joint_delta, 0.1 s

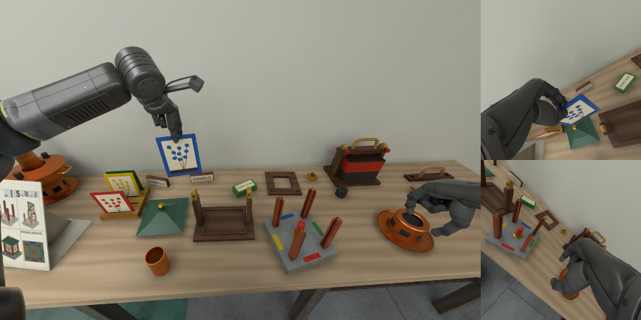R joints 80 85 -66 120 89 -66 11, 401 -337 303, -1 -1 -100, 91 42 -1, 25, tips 15 19 124, 15 75 125, 6 43 74, -10 40 66, -21 39 59. L joints 108 56 -87 102 71 -91 65, 511 302 381, -3 -1 -100, -93 -37 3, 0, tips 15 -39 124, 24 -54 125, 7 -54 125, -10 -43 56, -22 -42 51. Torso joints 353. Base. Camera 80 17 659, 78 16 -61, 20 -98 0

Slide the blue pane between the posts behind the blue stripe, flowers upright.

R500500500500500501500500t500500500i500500500m500500500r500500500l500501499 L504417491502500471590500t502486495i499506498m499508496r500500500l500500500 B500500500
